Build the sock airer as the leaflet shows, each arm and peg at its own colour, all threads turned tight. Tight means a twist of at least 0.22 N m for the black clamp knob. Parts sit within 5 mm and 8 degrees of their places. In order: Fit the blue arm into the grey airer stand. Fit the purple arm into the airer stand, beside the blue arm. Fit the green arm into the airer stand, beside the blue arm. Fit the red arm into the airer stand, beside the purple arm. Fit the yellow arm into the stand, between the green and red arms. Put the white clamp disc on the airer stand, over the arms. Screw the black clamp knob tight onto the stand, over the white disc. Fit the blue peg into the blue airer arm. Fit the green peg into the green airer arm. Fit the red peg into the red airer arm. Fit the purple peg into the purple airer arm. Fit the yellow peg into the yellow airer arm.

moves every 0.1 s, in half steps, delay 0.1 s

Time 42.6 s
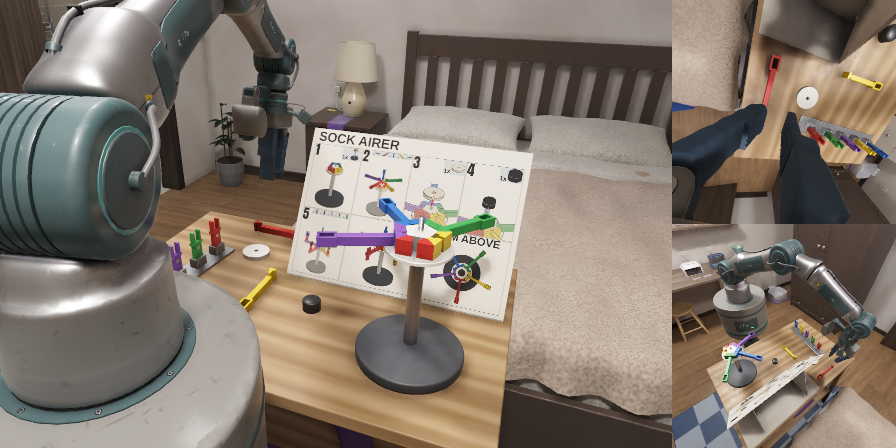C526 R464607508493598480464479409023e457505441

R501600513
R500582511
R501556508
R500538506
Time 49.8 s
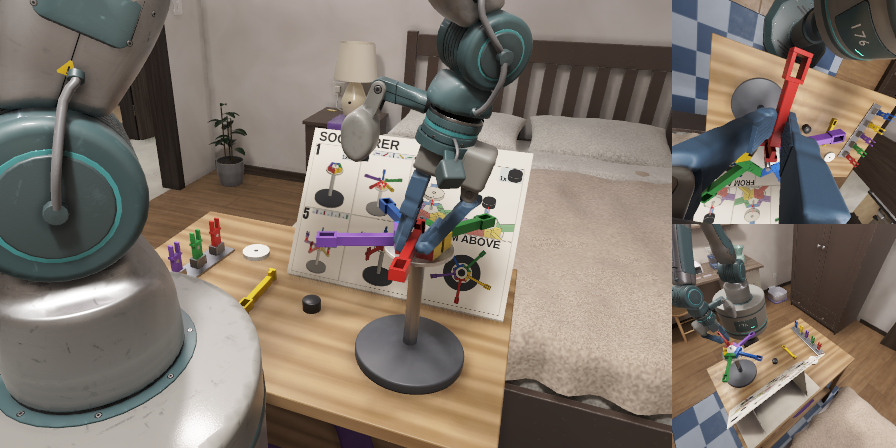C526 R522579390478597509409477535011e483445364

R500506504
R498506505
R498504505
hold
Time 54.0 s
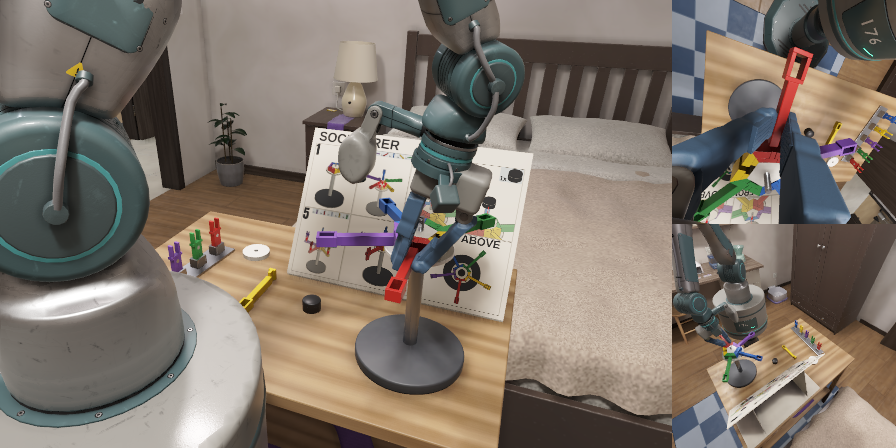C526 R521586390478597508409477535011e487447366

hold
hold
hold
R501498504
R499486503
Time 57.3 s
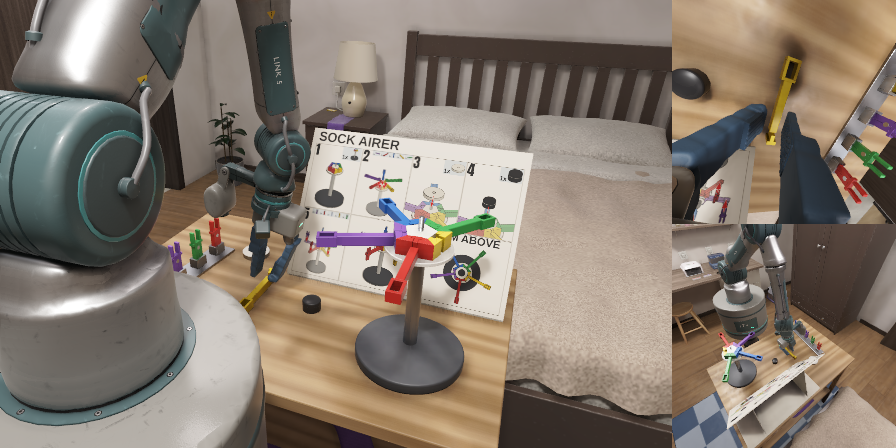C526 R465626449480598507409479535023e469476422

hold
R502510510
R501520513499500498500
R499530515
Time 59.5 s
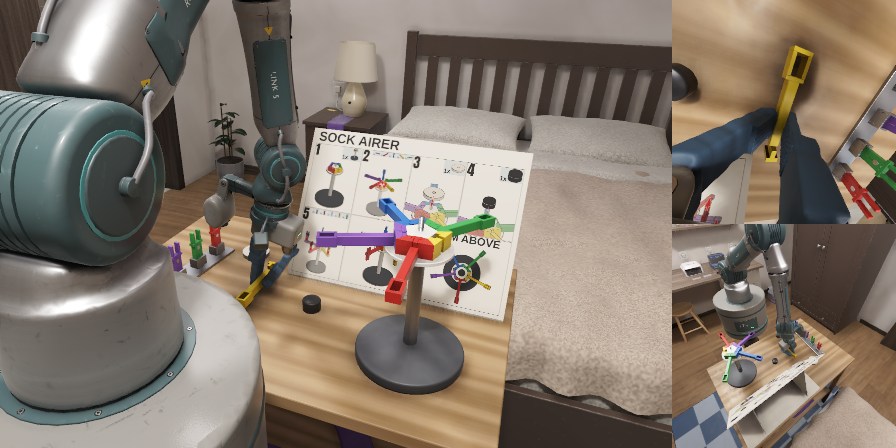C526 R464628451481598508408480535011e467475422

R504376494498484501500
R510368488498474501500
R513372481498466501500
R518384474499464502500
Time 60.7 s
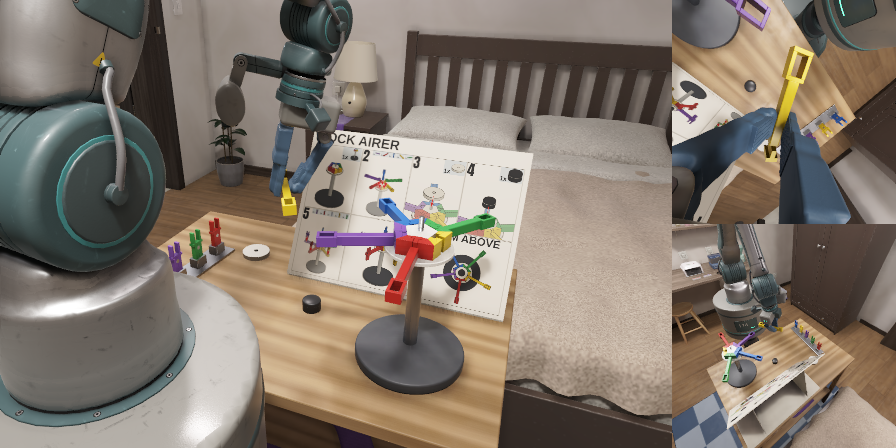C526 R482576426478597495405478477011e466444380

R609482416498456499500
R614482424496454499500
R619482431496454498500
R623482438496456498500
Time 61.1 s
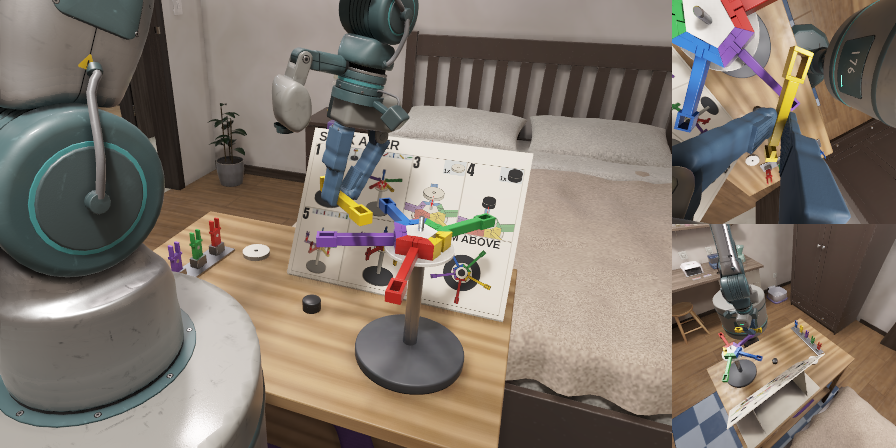C526 R504572409480597489417477449011e473443373

R625482446498458499500
R617484453498466499500
R606488463499474499500
R586500473497482497500
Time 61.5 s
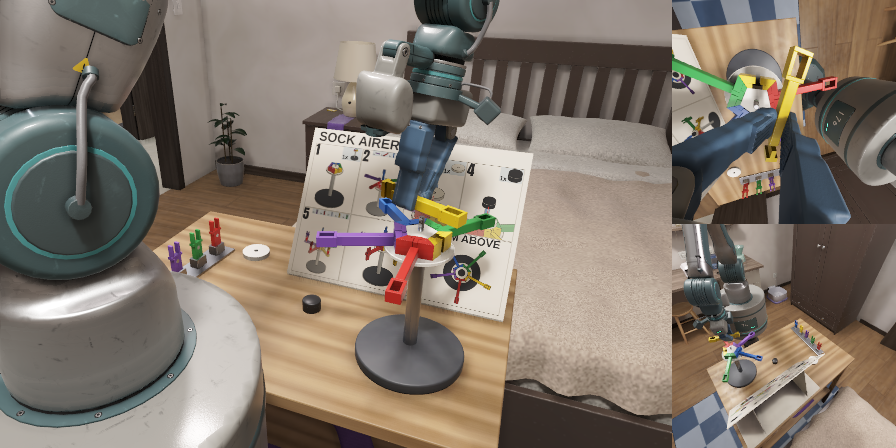C526 R528568397483597484433477430011e482446371

R567516481499488499500
R542536490499494498500
R523550496
R510546502499498498500
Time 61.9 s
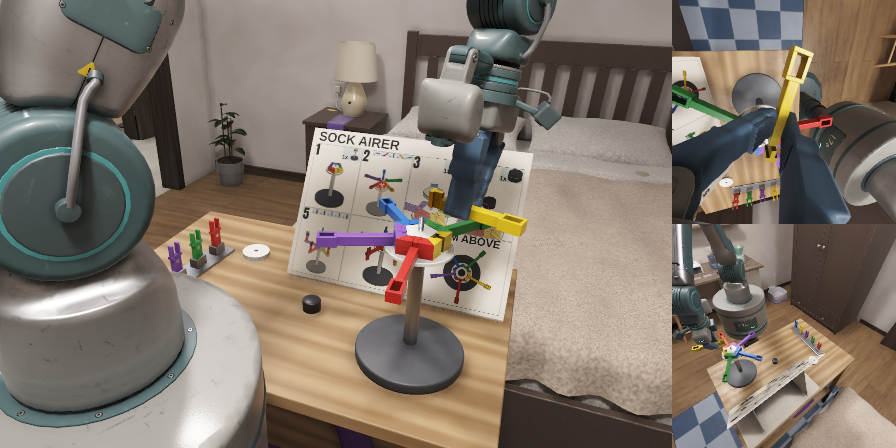C526 R540572393485597482438476425011e489450373

R505530503
R503516503
hold
hold
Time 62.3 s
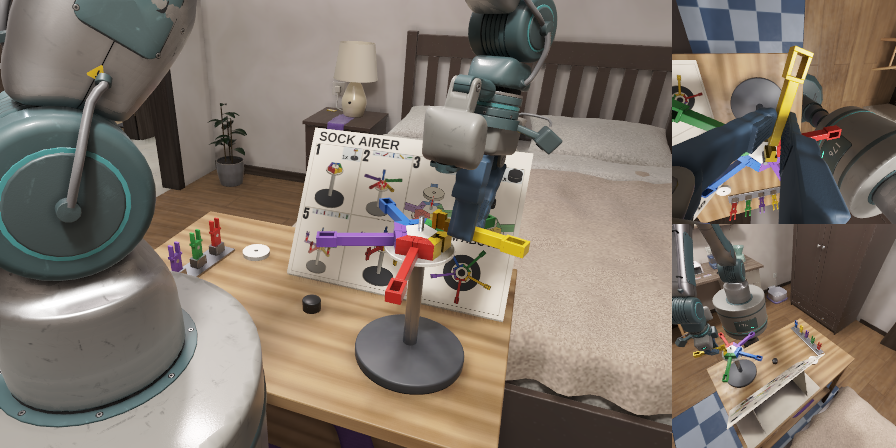C526 R541577393485597481438476425011e491451374

hold
R501504504
R501506504
R502510506
R504510505
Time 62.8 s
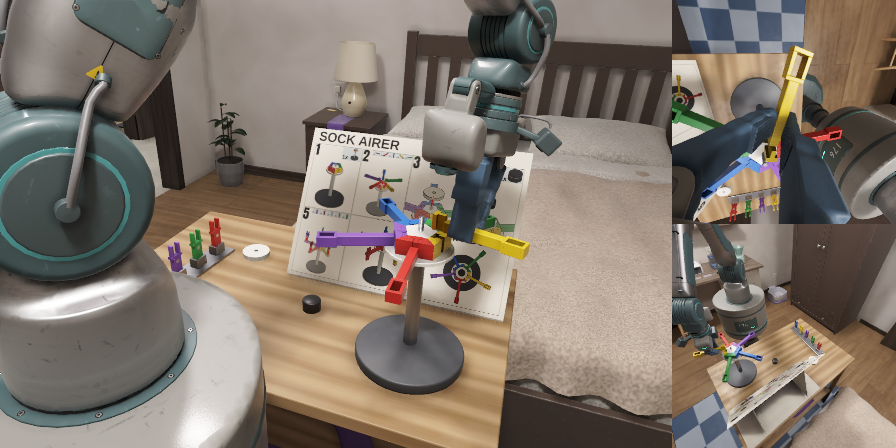C526 R541577393486597481438476425011e492452374

R503510503
R503510503
R501510504
R501510504
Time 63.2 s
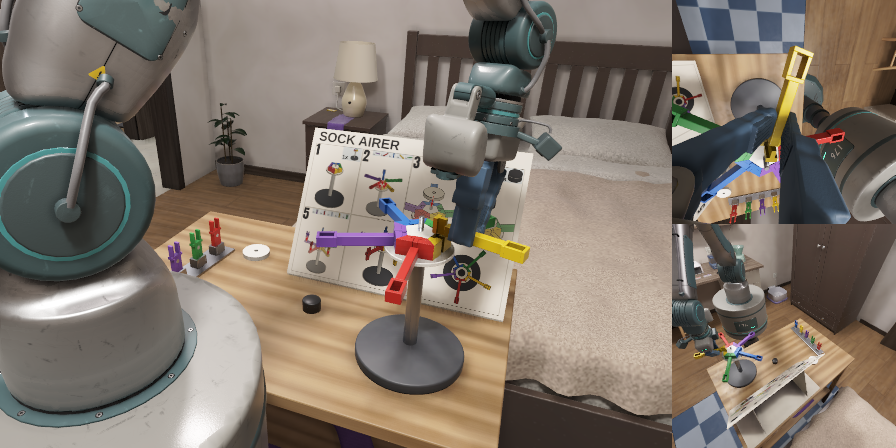C526 R541579393485597481438476425011e493452375

R500508503
R498506501
R498504501
R498504501
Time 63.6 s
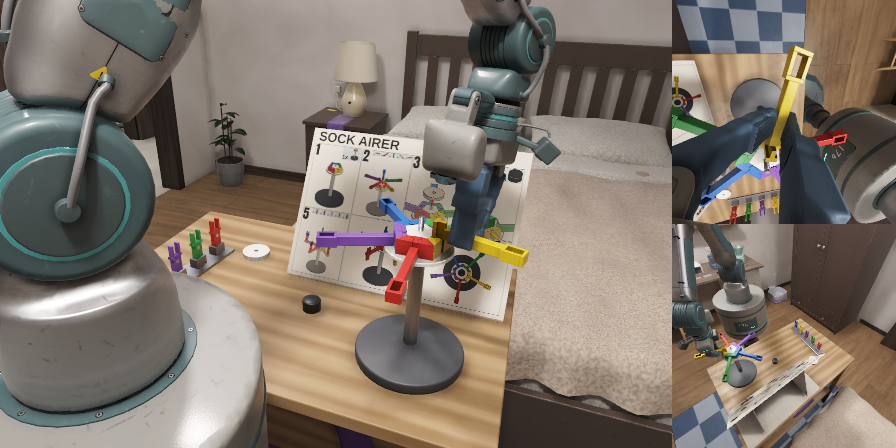C526 R541580393485597481438476425011e493453375

R498506501
hold
R501506502
R503508503
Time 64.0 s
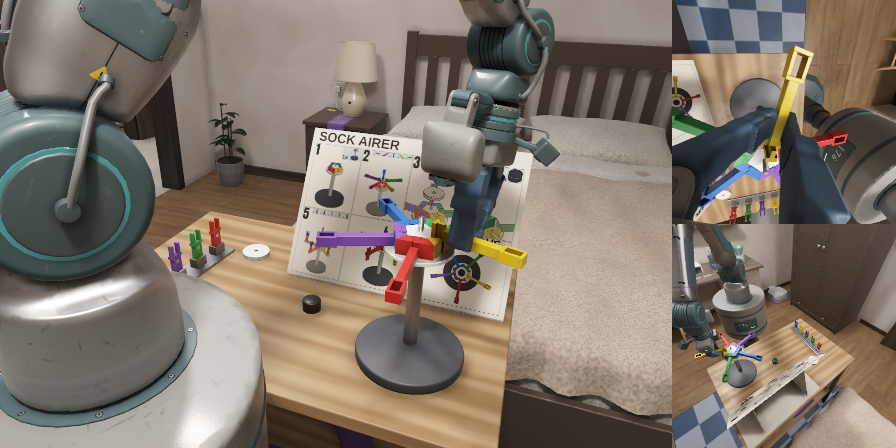C526 R541580393486597481438476425011e493453375

R501512504
R501514504
R501516504
R501516504
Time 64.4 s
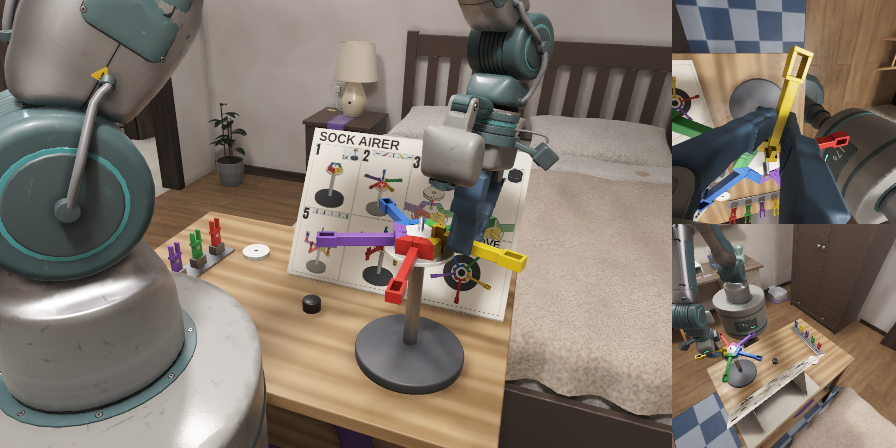C526 R541582393486597481438476425011e494454376

R500514503
R500514503
R500514503
R501514504
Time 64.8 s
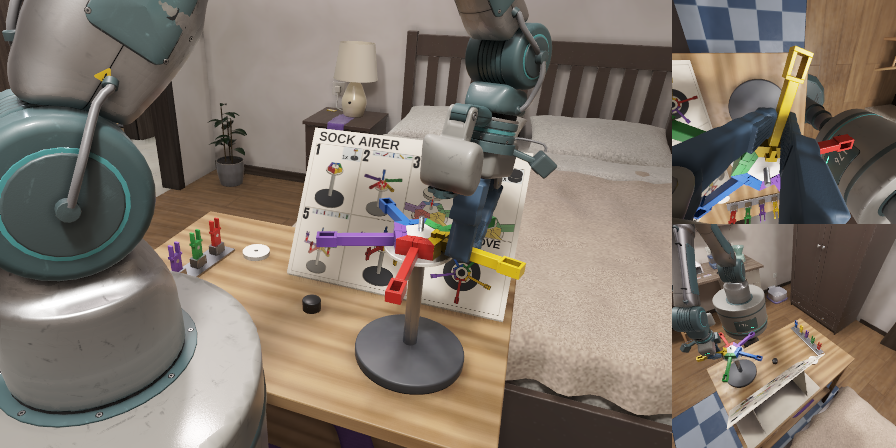C526 R541585393485597481438476425011e495455377

R503512503
hold
R501506502
hold
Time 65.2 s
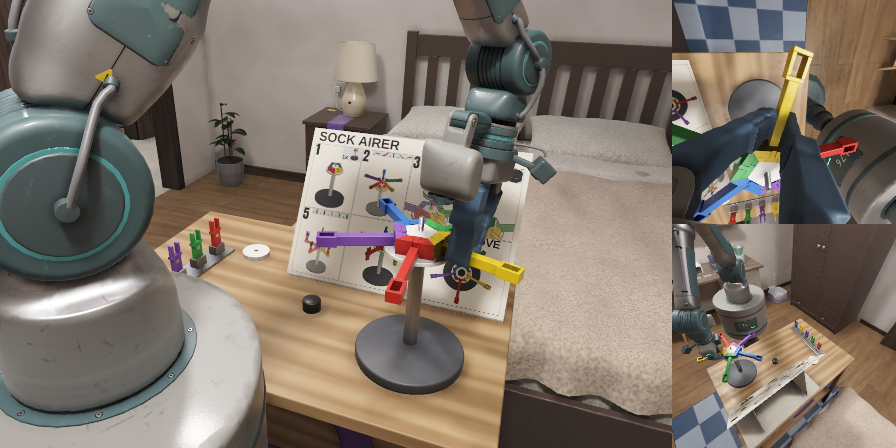C526 R541586393485597482438476425011e496455377

hold
R500502503
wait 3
R501504504500500500512
hold
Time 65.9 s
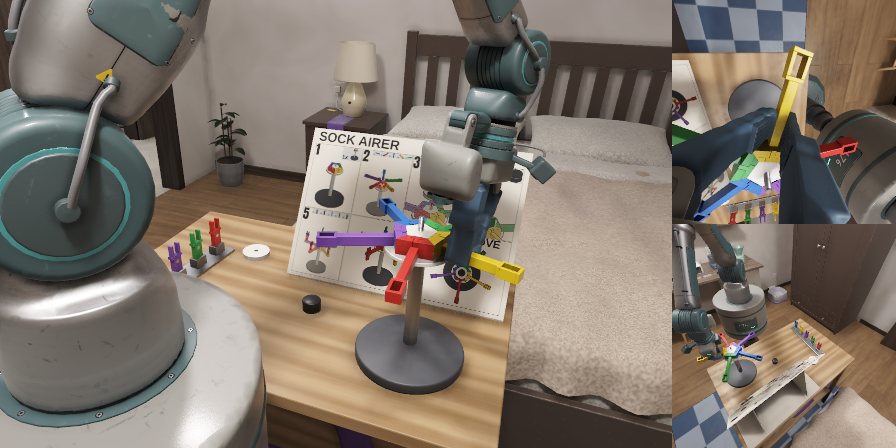C526 R541586393485597481438476425014e496455377

hold
hold
R500500503
R498490501
R498478501
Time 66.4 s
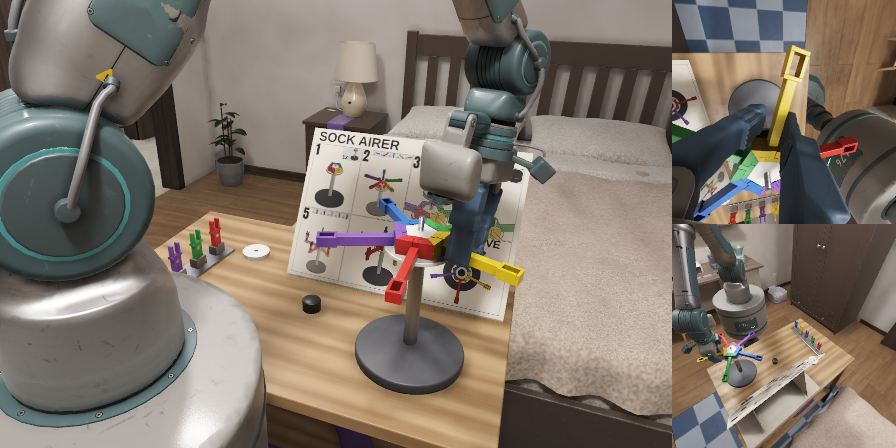C526 R540585393485597481438476425023e495455377

R497456503
R496438508500498500540
R487428519500494500540
R477432529500492500540
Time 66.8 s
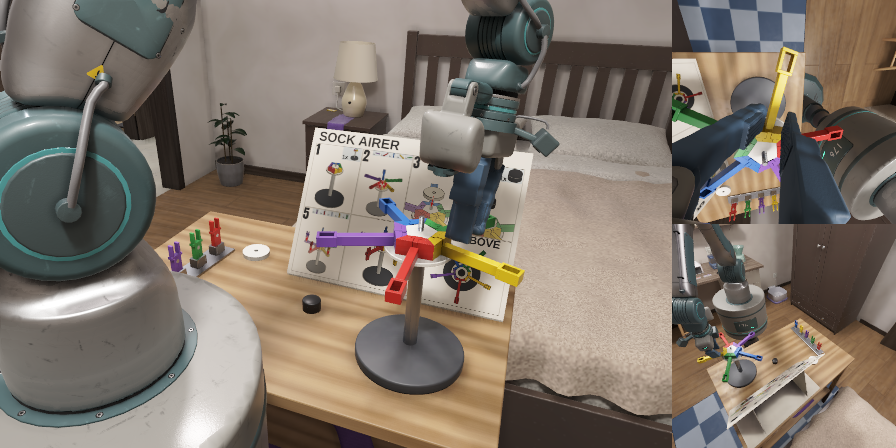C526 R539573394486597482440477424039e489450373

R461452544500486500531
R448476557500482500500
R436506571503472500500
R428528582503464501500
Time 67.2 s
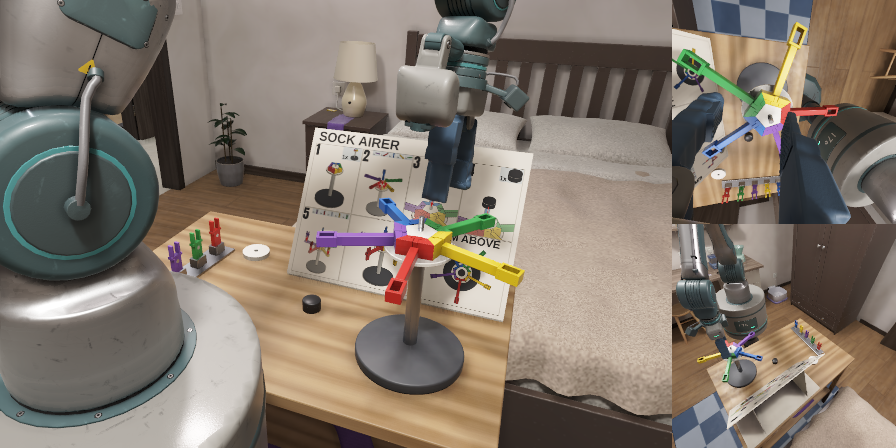C526 R529567404489598481450478416070e480446375

R420544592504458500500
R413550598506454499500
R412554597506452500500
R413554597506452500500
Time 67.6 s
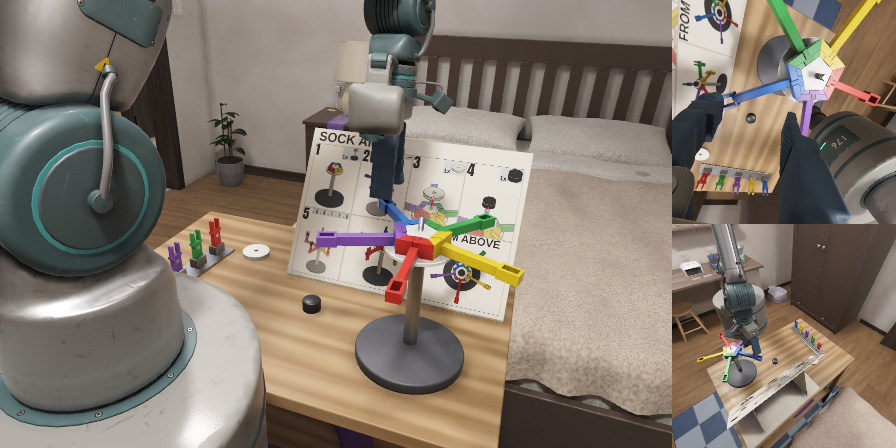C526 R512576423497598481479481404070e474449386

R413554597506454501500
R411554601508454501500
R409554601508452504500
R409556602508452504500
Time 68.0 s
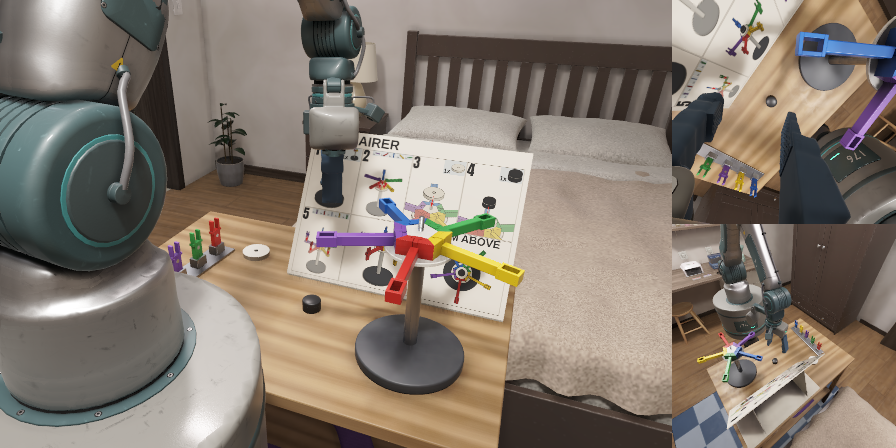C526 R494586442502599484511484402070e468454400

R410556603508452503500
R410556602507454504500
R413556600505462504500
R417560595505472504500
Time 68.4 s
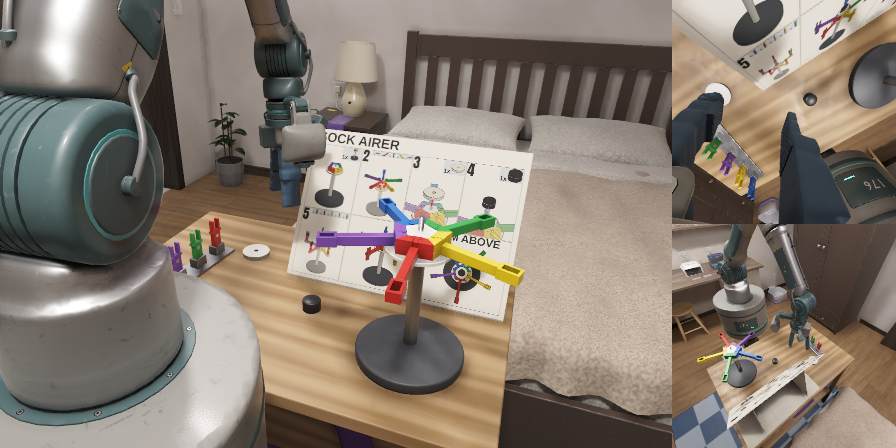C526 R476597462505599489541488410070e459464414

R430570582504482502500
R443580568504492502500
R460590549
R473594535
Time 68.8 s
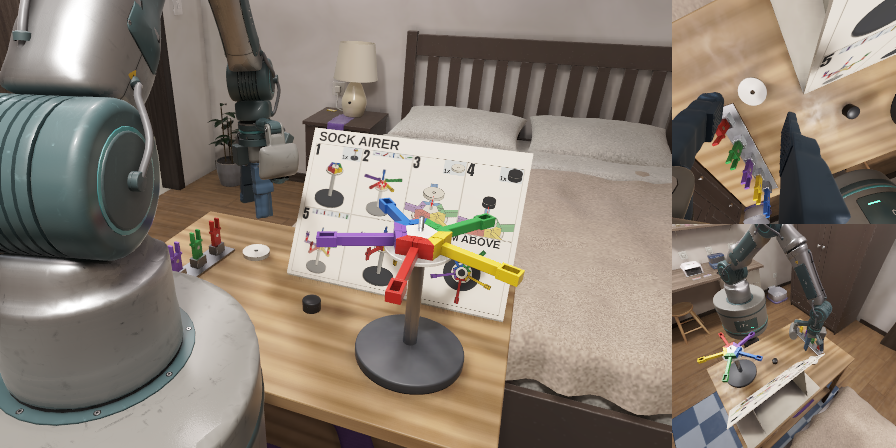C526 R463612475505599490549489413070e453477426

R487586520
R496572511
R499550506
R500534504
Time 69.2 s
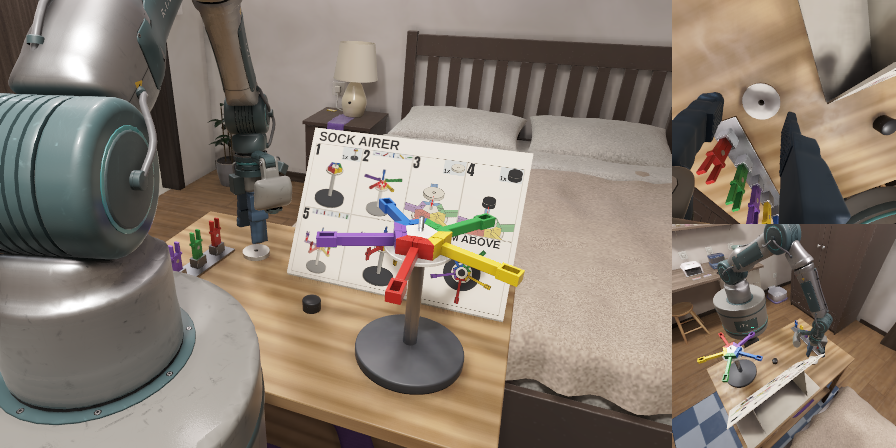C526 R461626477505599491549490413070e453487433

hold
hold
hold
R500504504
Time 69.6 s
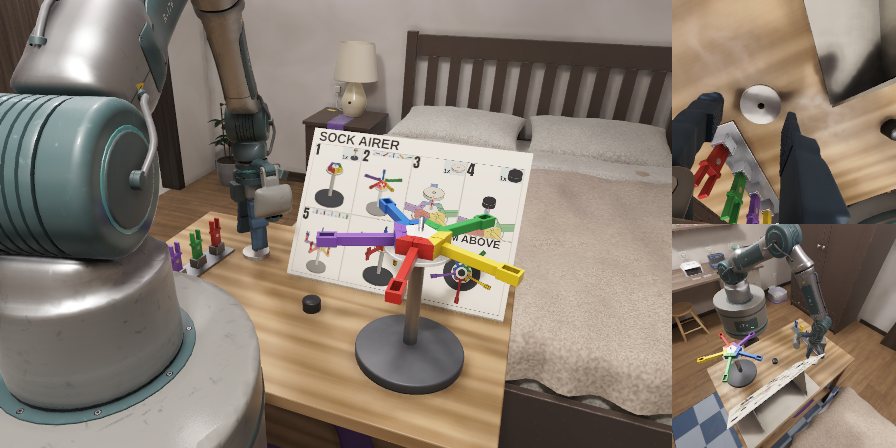C526 R461628477504600491549490413070e453488434

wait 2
R502518508
R505532512
R506540510
R503538506
R501530503
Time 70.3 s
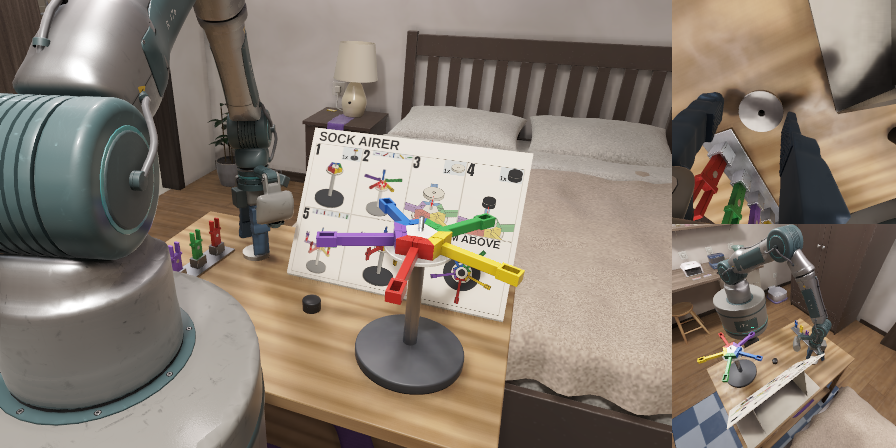C526 R462633479504600491549490413070e453494436

R500522504501500498478
hold
hold
hold
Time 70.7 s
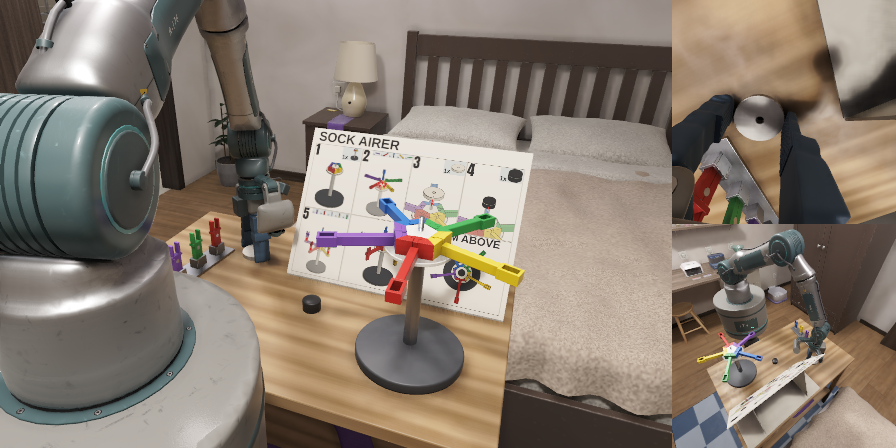C526 R462636479505600492549491413056e453495437

R501506503
hold
R501504503
R501494503
R501476503
R501448503
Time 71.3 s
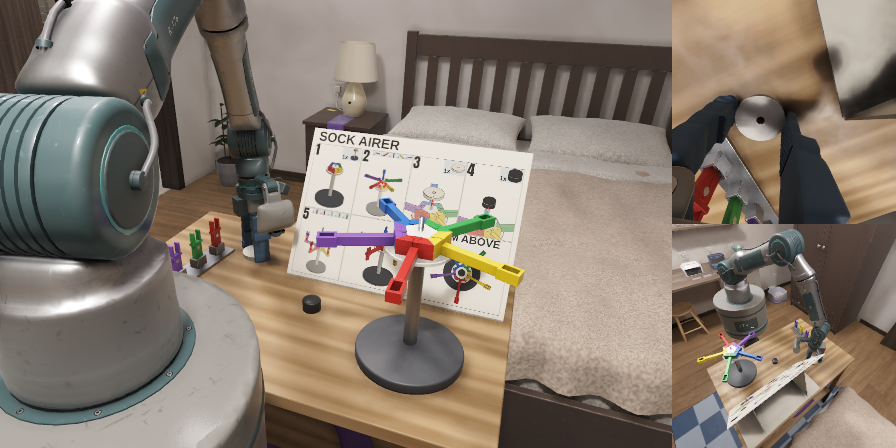C526 R462635479505600492549490413056e453493436

R502424501
R505412491499502502500
R510412483499504502500
R517416466497506501500
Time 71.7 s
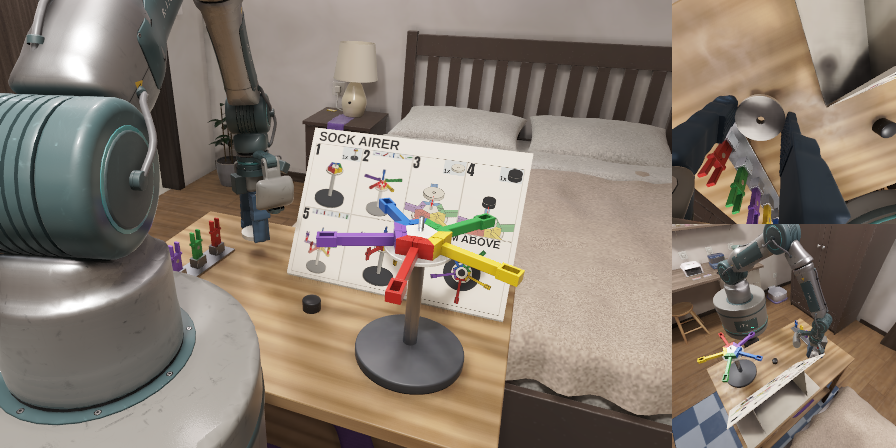C526 R463619477505600492548491413056e454480429

R526422448498510499500
R537432425498512499500
R548442408498514499500
R559446397497516501500
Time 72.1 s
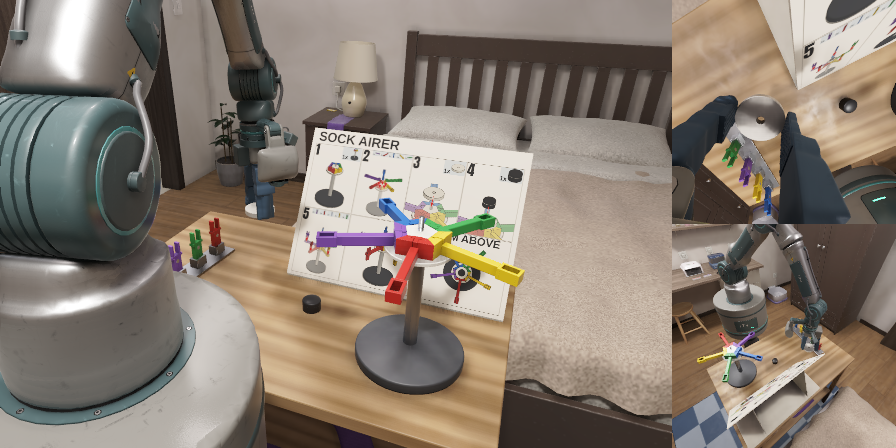C526 R469603464504600492542491410056e457464415

R566446396497518501500
R571444393496518498500
R575442395496516499500
R581442401496516499500
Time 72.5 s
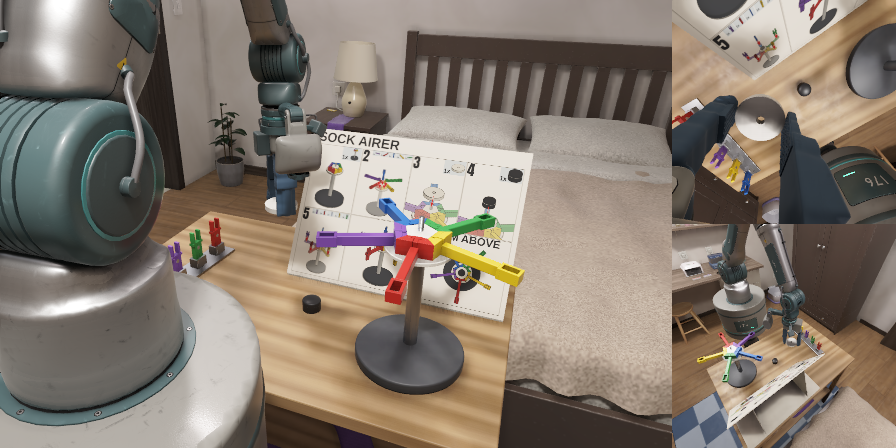C526 R482591442503600491530491405056e463452397

R587444405496518499500
R591444409498518499500
R593442413498516500500
R598442418498516498500
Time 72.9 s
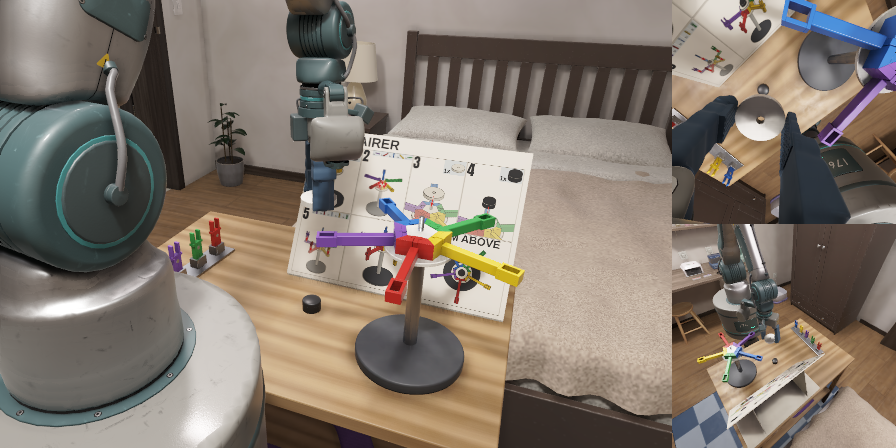C526 R500579422501600491519491402056e467444379

R601444422496514497500
R597448431496512497500
R588456440
R575470453498504498500
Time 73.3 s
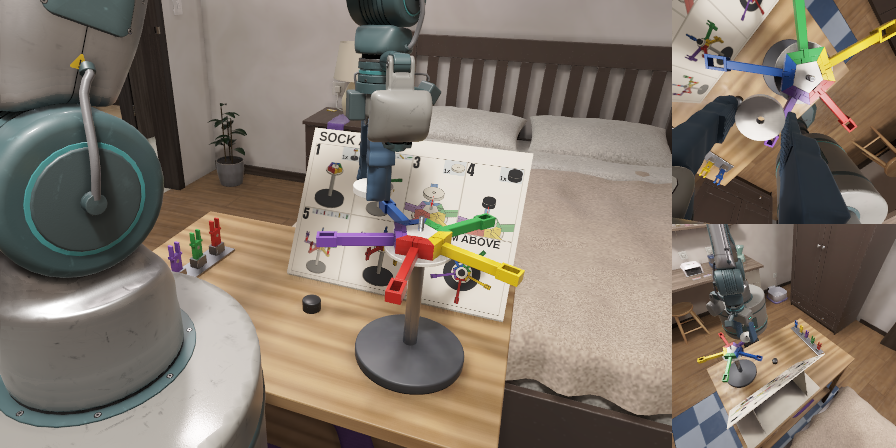C526 R519567406500600490510490401056e469441368

R564490464
R544518478
R527542488
R512544499
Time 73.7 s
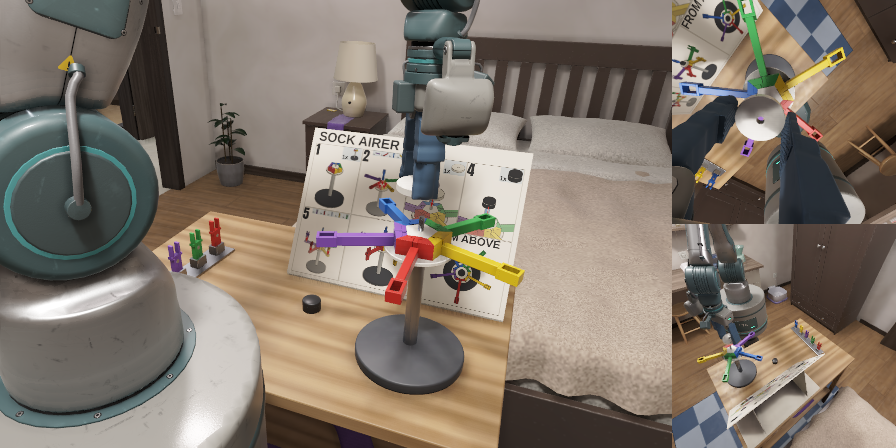C526 R529567398501600490508490401056e474442368

R504532502
hold
R500506502
R502502504
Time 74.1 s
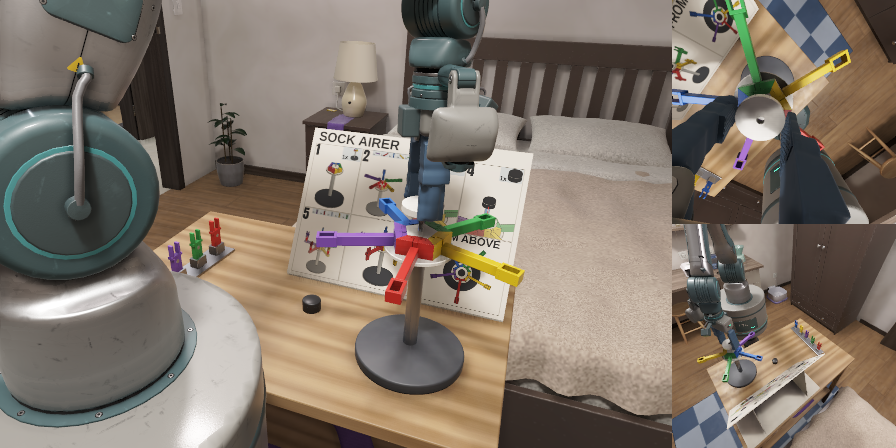C526 R530572398501599490509490401056e476443369

hold
hold
R502504504
R502506504
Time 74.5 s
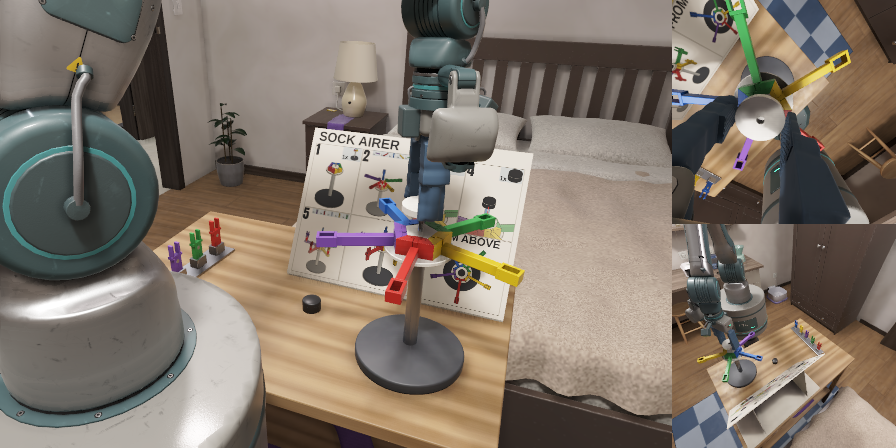C526 R530572398501599490509490401056e476443369

R502508504
R502510504
R500510504
R500510504
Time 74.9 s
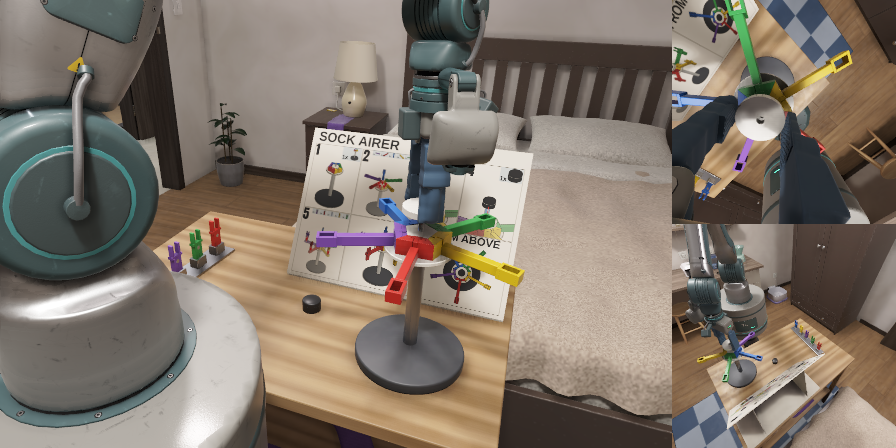C526 R531573398501599490509490401056e477444370

R500512502
R502512502
R502512504
R502512504
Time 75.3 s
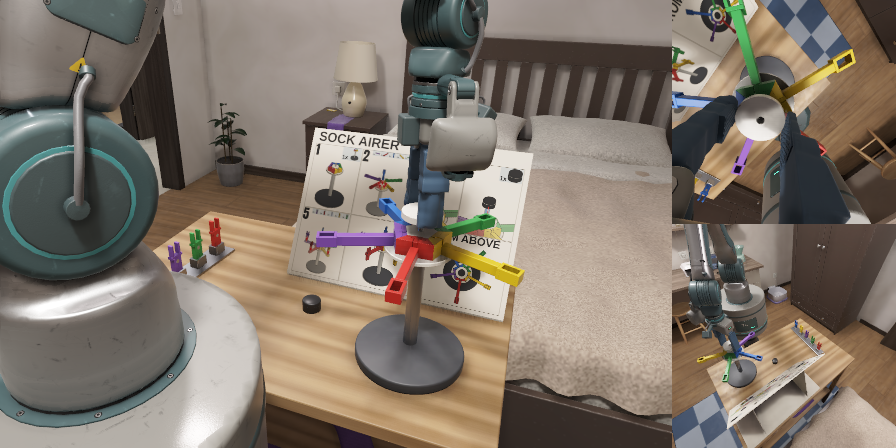C526 R531575398501599490509490401056e478444371

R502512504
R502512504
R502512504
R502514504
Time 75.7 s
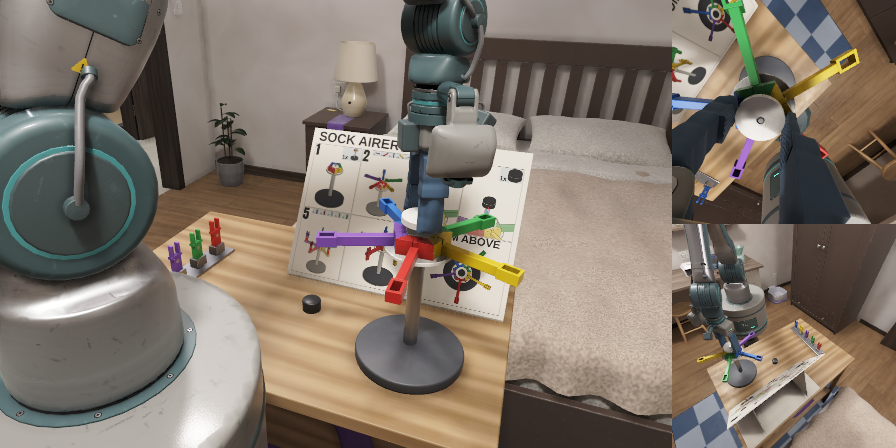C526 R531577398501599490509490401056e479445371

R502514504
R502514504
R502512504
R502512504
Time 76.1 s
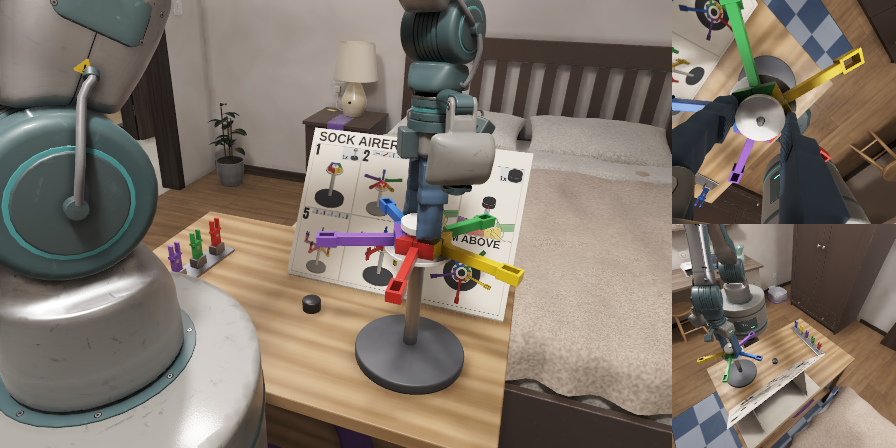C526 R531579398501599490509490401056e481446372

R500502504
hold
R500502504
hold
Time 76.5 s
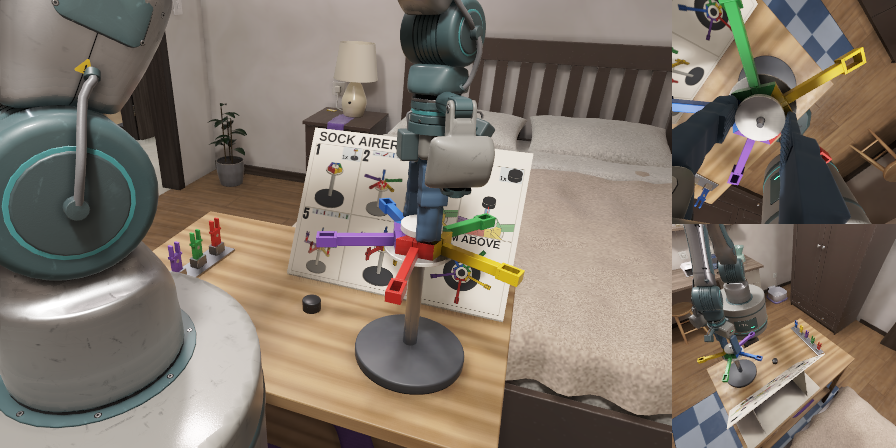C526 R530580398501599490509490401056e481446372

hold
hold
R502502504500500500513
hold
hold
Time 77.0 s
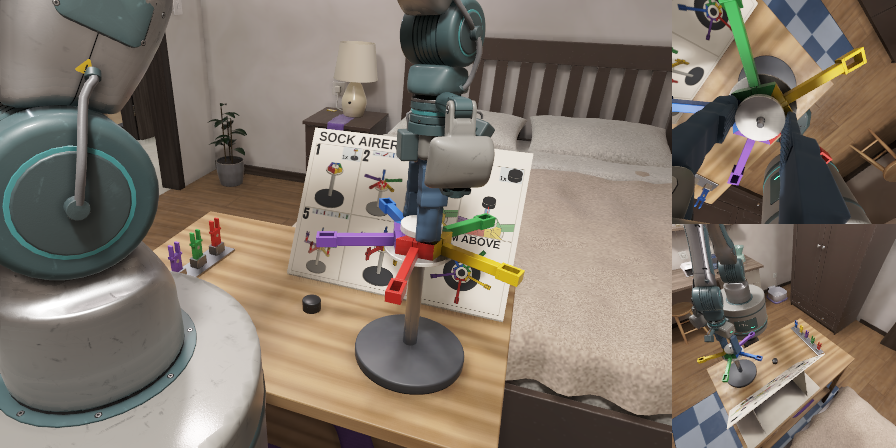C526 R531580398501600490509490401066e481446372

hold
hold
R500496502
R500484500
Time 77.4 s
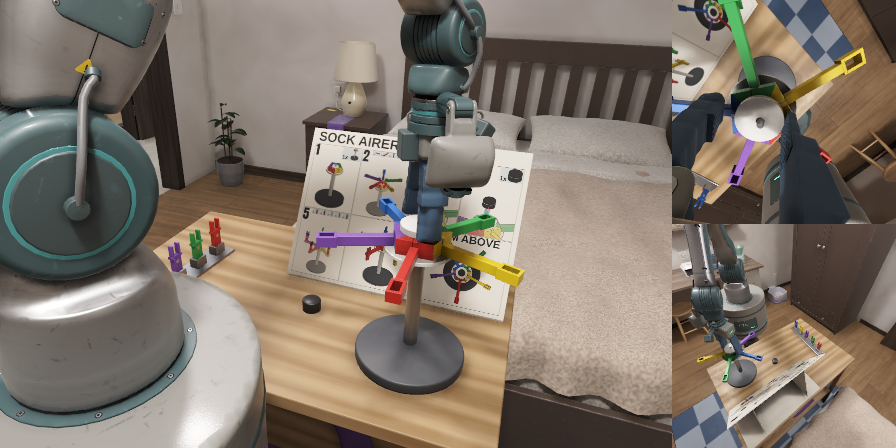C526 R531579398501599490509490401069e480446372

R496464502
R491446509500500500478
R476450522
R457472536
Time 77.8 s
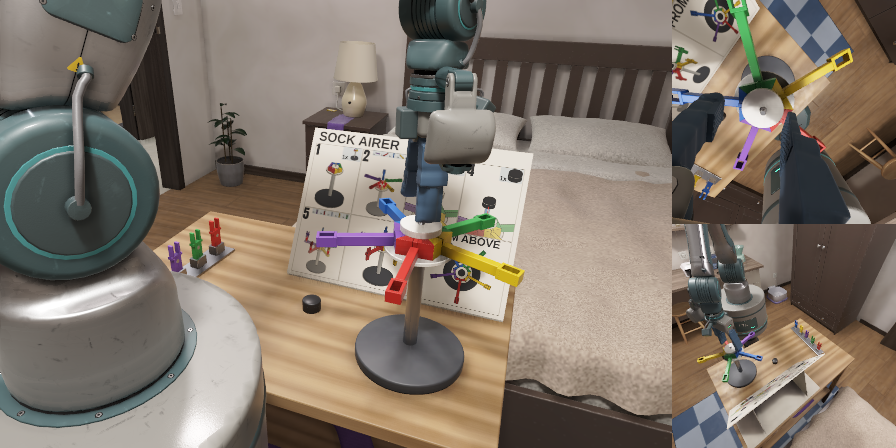C526 R528570399502600490509490401058e474442368

R435506555500510502500
R418534567502524502500
R407552574504540502500
R405560575506550500500
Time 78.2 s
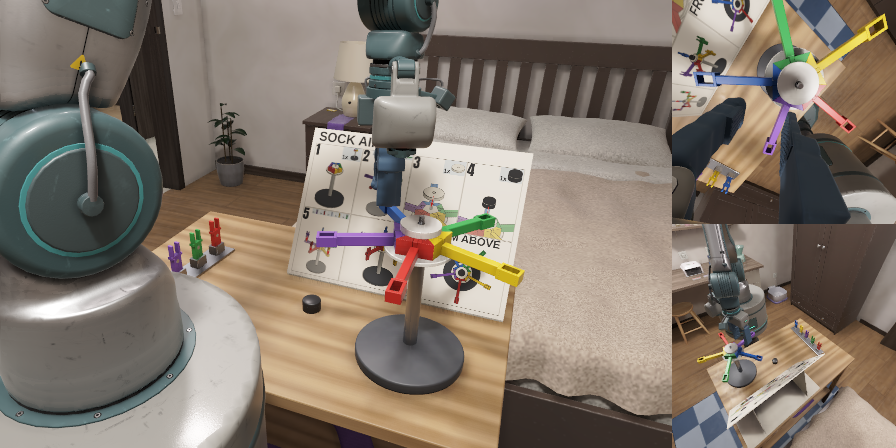C526 R513574411500600491494491401047e470443374

R410564572506556500500
R419570566506556501500
R430578558506554500500
R440586550506550500500
